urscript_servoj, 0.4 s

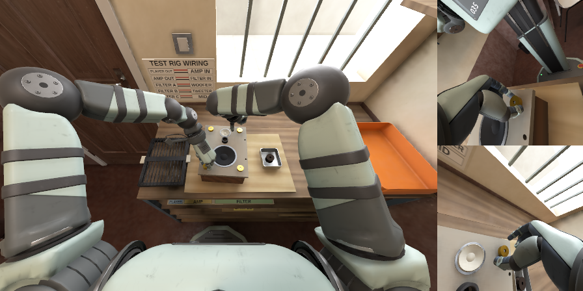R joints 124 -9 41 82 64 -10 33, 575 -78 148, 0 0 -100, 77 -64 0, 28, tips 12 12 105, 12 67 105, 5 36 62, -8 34 56. L joints 123 18 41 103 17 -52 -127, 387 51 124, -1 1 -100, 74 67 -1, 10, tips 14 -23 104, 13 -55 105, 5 -38 53, -8 -36 47. Torso joints 753. Base. Head 0 55. Camera 128 1 635, 57 0 -82, 0 -100 0
servoj([2.1668, -0.1511, 0.7231, 1.4308, 1.1235, -0.1777, 0.5724]) # right
rq_move(168) # right
set_thumb([0.012, 0.012, 0.105]) # right
set_index([0.012, 0.067, 0.105]) # right
set_middle([0.005, 0.036, 0.062]) # right
set_ring([-0.008, 0.034, 0.056]) # right
servoj([2.1516, 0.3082, 0.7237, 1.7945, 0.2894, -0.9045, -2.2218]) # left
rq_move(222) # left
set_thumb([0.014, -0.023, 0.104]) # left
set_index([0.013, -0.055, 0.105]) # left
set_middle([0.005, -0.038, 0.053]) # left
set_ring([-0.008, -0.036, 0.047]) # left
set_torso([0.753])
set_base([0.000, 0.000, 0.0000])
set_head([0.0015, 0.9597])

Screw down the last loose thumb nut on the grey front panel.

servoj([2.2249, -0.0254, 0.7125, 1.6111, 0.9429, -0.0170, 0.3766]) # right
rq_move(167) # right
set_thumb([0.013, 0.012, 0.105]) # right
set_index([0.012, 0.067, 0.106]) # right
set_middle([0.005, 0.037, 0.063]) # right
servoj([2.1525, 0.3068, 0.7244, 1.7945, 0.2890, -0.9058, -2.2223]) # left
rq_move(255) # left
set_thumb([0.011, -0.037, 0.100]) # left
set_index([0.015, -0.041, 0.101]) # left
set_ring([-0.008, -0.035, 0.047]) # left
set_base([0.000, 0.000, 0.0001])
